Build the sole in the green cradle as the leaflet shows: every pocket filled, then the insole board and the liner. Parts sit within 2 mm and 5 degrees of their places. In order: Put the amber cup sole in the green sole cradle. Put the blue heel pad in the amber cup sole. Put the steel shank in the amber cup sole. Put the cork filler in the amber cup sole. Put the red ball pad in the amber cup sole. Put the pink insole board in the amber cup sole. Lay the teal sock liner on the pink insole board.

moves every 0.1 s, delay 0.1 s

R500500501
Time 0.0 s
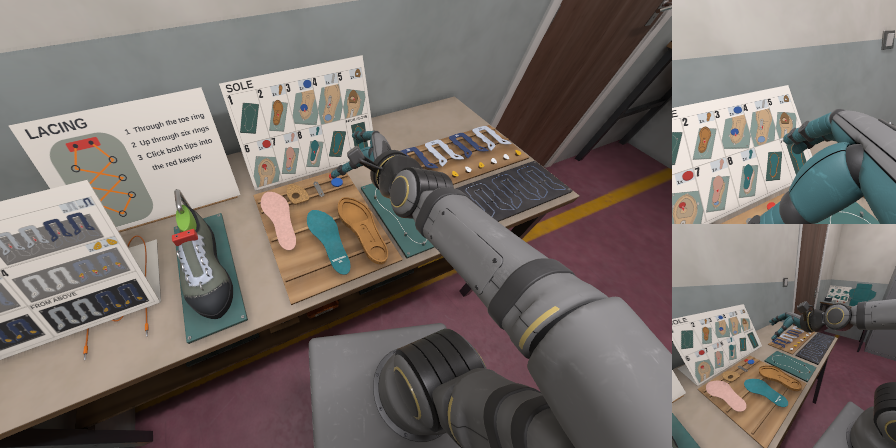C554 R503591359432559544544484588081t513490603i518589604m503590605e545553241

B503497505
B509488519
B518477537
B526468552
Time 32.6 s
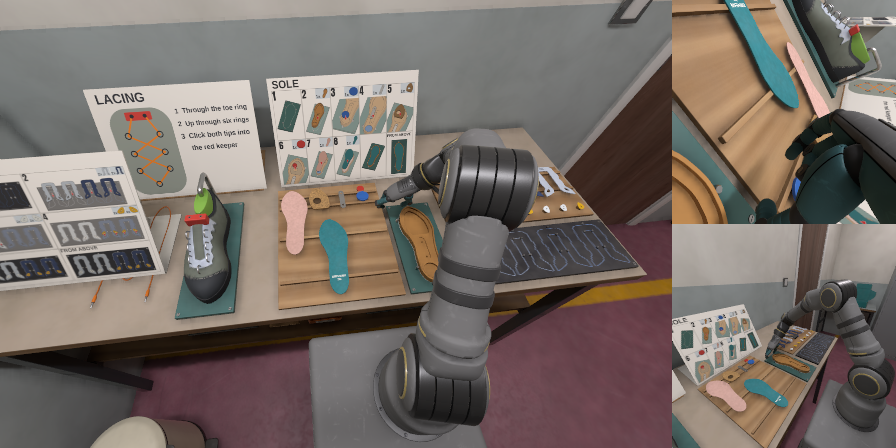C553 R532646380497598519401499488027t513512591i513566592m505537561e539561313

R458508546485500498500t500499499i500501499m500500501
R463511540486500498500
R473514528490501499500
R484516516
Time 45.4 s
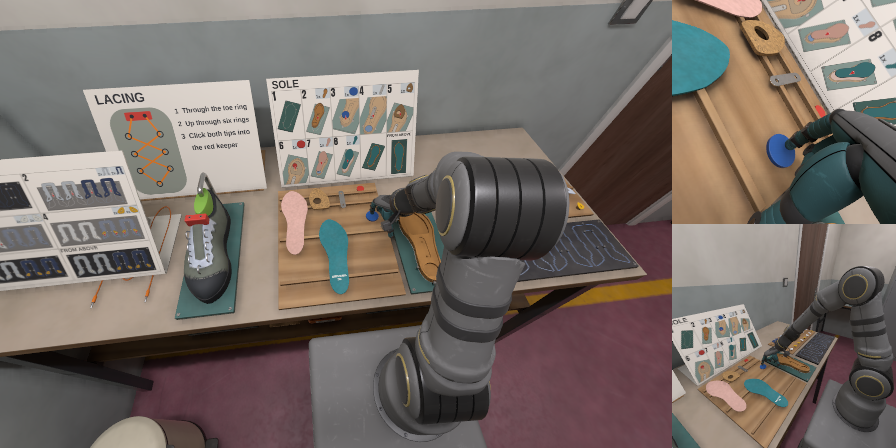C553 R529652369503600494455507589055t513494604i513585605m505537562e534549293

hold
R500499500
hold
hold
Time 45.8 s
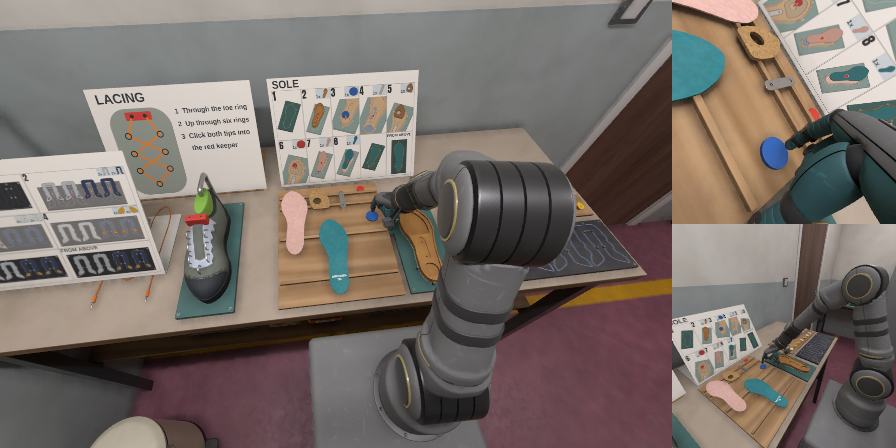C553 R529650369503600494455507589055t513494604i513585605m505537562e534548293

R499496502500498500500t500503500i500496500
R498492504500495500500t500506498i499490494
R498491506500490501500t500510493i500486487
R498494507501485501500t500511487i500489487
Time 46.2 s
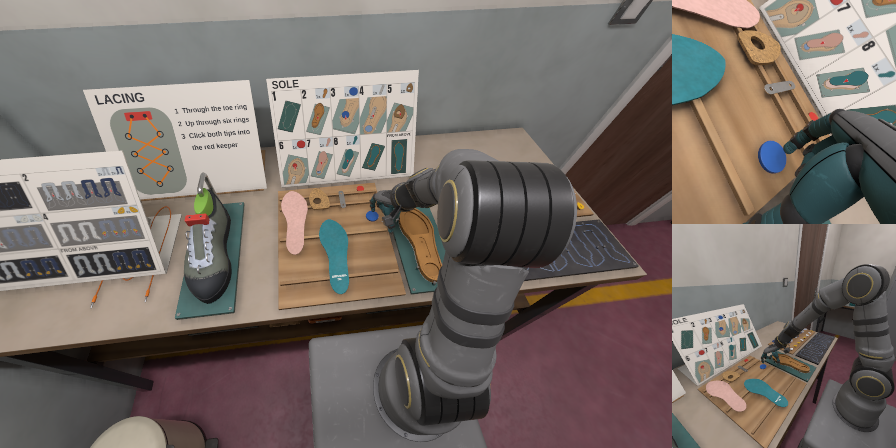C553 R528648369503600494451507587042t513501603i513573599m505537562e534548293

R497497507501482501500t500510488i500498494
R496499507501479501500t500503493i500498497
R496499507501478501500t500503497
R497500508501478501500t499500501m500500499
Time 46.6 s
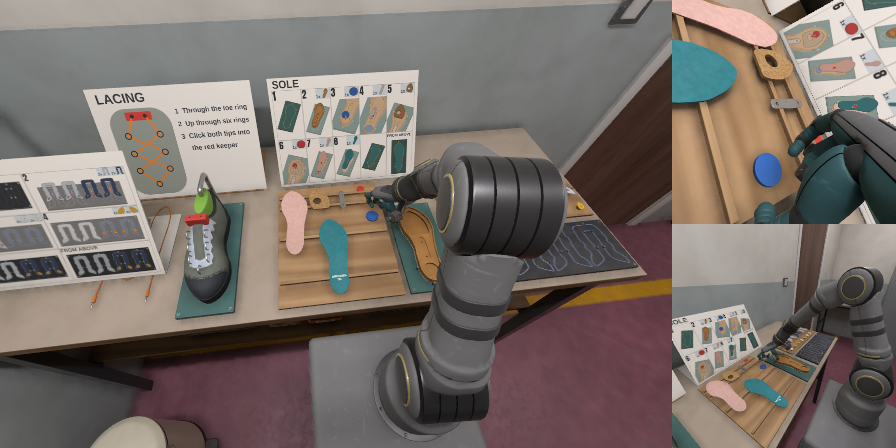C553 R527648372504600496432505573031t513509592i513568591m505537562e534550297

R497501508501478501500t499500500m501500500
R497501508501478501500t500501500i500498500m500500499
R496502508501477501500t500503500i500497500m500500498
R496502507500477501500t500503500i500497500m500500497
